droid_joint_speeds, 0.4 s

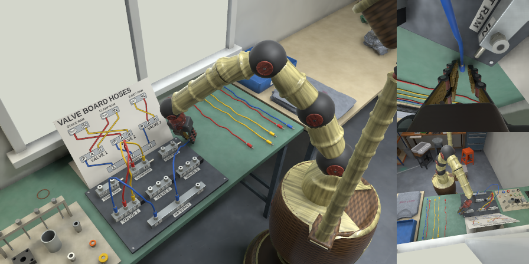R joints -15 30 8 97 -31 55 -69, 622 43 28, 2 -43 -90, 97 23 -9, 22. Torso joints 68. Base. Camera 23 892 1049, 39 -61 -69, -84 -54 -1

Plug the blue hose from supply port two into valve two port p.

[0.00, 0.00, 0.01, 0.00, -0.01, -0.01, -0.01, 1.00, 0.000, 0.000, 0.000, 0.000]
